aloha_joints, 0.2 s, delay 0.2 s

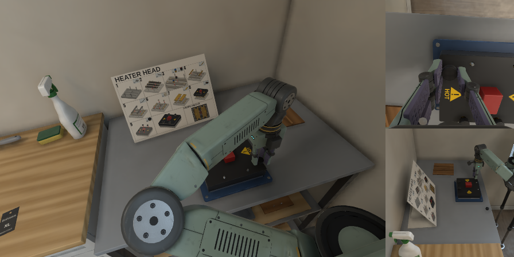R joints -73 112 62 133 55 94 -69, 522 -13 948, 0 0 -100, -4 100 0, 24. Torso joints 580. Base. Camera 211 235 1459, 71 -10 -69, -25 -96 -11
[-1.266, 1.947, 1.075, 2.314, 0.966, 1.648, -1.213, 0.20, 0.580, 0.000, 0.000, 0.000]

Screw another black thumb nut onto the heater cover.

[-1.340, 1.961, 1.064, 2.317, 0.950, 1.646, -1.945, 0.16, 0.579, 0.000, 0.000, 0.000]
